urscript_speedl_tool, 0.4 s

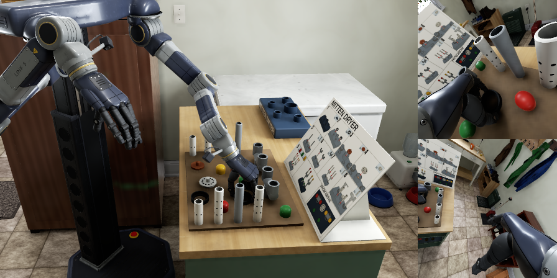R -202 386 731, 0 100 0, 86 0 -52, 96, tips 15 -12 123, 21 106 124, 4 106 125, -13 107 122, -28 104 102. L 116 730 959, 0 100 0, -91 0 42, 35, tips 15 -12 125, 15 -79 126, 6 -44 72, -10 -40 64, -22 -39 58. Base. Camera 756, 0 48 88, 100 -1 0

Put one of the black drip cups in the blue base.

speedl(in_tool([0.000, 0.000, 0.000, 0.00, 0.00, 0.00]), a=5) # right
rq_move(0) # right
set_thumb([0.000, 0.000, 0.000]) # right
set_index([0.000, 0.000, 0.000]) # right
set_middle([0.000, 0.000, 0.000]) # right
set_ring([0.000, 0.000, 0.000]) # right
set_little([0.000, 0.000, 0.000]) # right
speedl(in_tool([0.000, 0.000, -0.030, 0.00, 0.00, 0.00]), a=5) # left
rq_move(202) # left
set_thumb([-0.002, -0.006, -0.002]) # left
set_index([0.000, 0.008, -0.002]) # left
set_middle([0.000, 0.000, -0.011]) # left
set_ring([0.000, 0.000, -0.011]) # left
set_little([0.002, -0.003, -0.008]) # left
set_base([0.000, 0.000, 0.000])
